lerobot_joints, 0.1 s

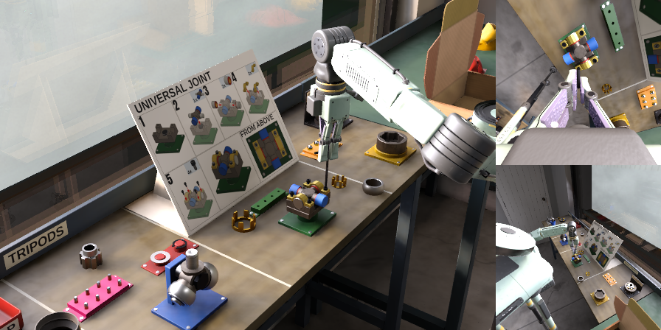R joints -73 114 65 116 -123 -100 -86, 591 40 172, 0 0 -100, 57 -82 0, 4. Torso joints 618. Base. Camera 497 1368 876, 17 -86 -49, -98 -20 0
{"j1.pos": -72.9, "j2.pos": 114.4, "j3.pos": 64.8, "j4.pos": 116.5, "j5.pos": -123.3, "j6.pos": -99.5, "j7.pos": -86.5, "grip.pos": 3, "t1.pos": 618.5, "forward.pos": 0.0, "left.pos": 0.0, "turn_left.pos": 0.0}

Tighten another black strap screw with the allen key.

{"j1.pos": -73.6, "j2.pos": 115.1, "j3.pos": 65.1, "j4.pos": 116.7, "j5.pos": -123.7, "j6.pos": -98.9, "j7.pos": -114.4, "grip.pos": 0, "t1.pos": 619.3, "forward.pos": 0.0, "left.pos": 0.0, "turn_left.pos": 0.0}
